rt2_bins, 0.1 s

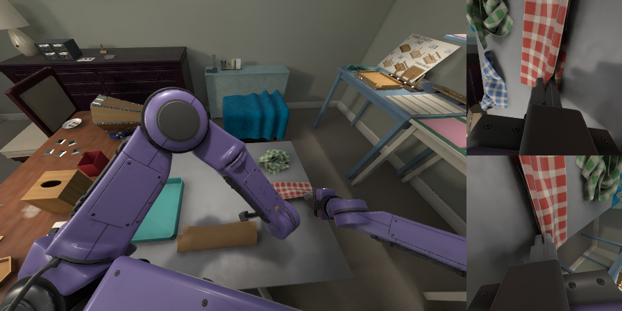R 473 -205 25, 61 19 -77, 74 23 64, 2. L 420 -27 25, 61 18 -77, -74 -23 -64, 6. Base. Camera 126 18 590, 64 15 -75, 23 -97 0

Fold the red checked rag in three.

0 130 128 130 126 134 128 255 129 128 130 126 134 128 243 128 128 128
